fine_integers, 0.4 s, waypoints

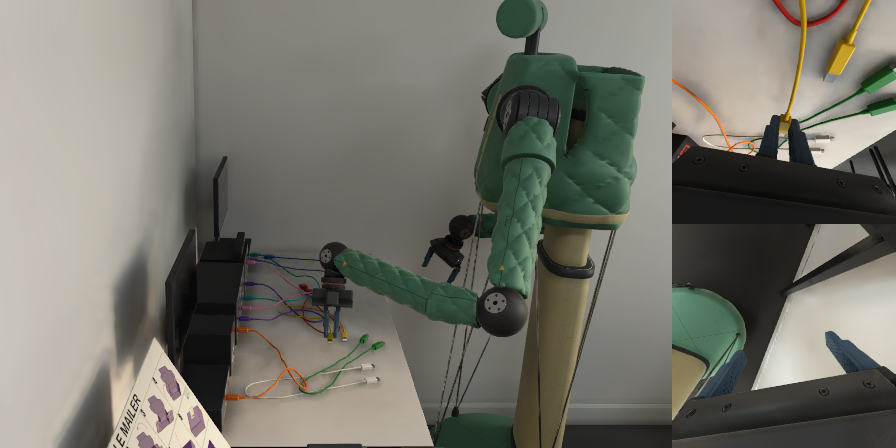R 246 -225 -5, 33 -15 -93, 68 -65 35, 110. L 562 423 52, -3 44 -90, -100 -7 0, 14. Base. Camera 413 2043 889, 9 -95 -31, -99 -11 4
24634,-22481,-483,26025,11421,3502,11000,56240,42331,5227,-20432,19022,4706,1375,0,0,0

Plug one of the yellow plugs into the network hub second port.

24632,-22500,-460,26045,11479,3461,11000,56240,42331,9627,-20513,18902,4694,0,13,0,-3
